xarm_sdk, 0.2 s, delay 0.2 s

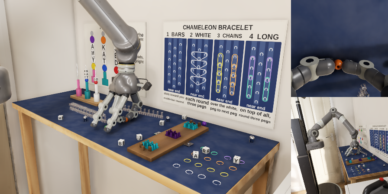R 527 -124 6, -5 0 -100, -100 3 5, 9, tips 0 -19 158, 30 120 161, 0 13 160, -30 122 158. Base. Camera -156 -706 336, 78 57 -26, 59 -81 0
arm.set_servo_cartesian([526.6, -123.7, 6.4, 177.0, -0.1, -91.8])
arm.set_gripper_position(51)
arm.move_thumb(0.0, -19.2, 157.6)
arm.move_index(30.3, 120.0, 161.2)
arm.move_middle(0.0, 13.3, 159.9)
arm.move_ring(-30.3, 122.2, 158.5)
base.move(0.0, 0.0, 0.0)

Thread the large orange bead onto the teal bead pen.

arm.set_servo_cartesian([529.7, -114.4, 34.9, 177.0, -0.1, -91.8])
arm.set_gripper_position(0)
arm.move_thumb(0.0, -15.2, 155.9)
arm.move_index(30.3, 112.5, 167.0)
arm.move_middle(0.0, 8.3, 157.4)
arm.move_ring(-30.3, 109.7, 168.1)
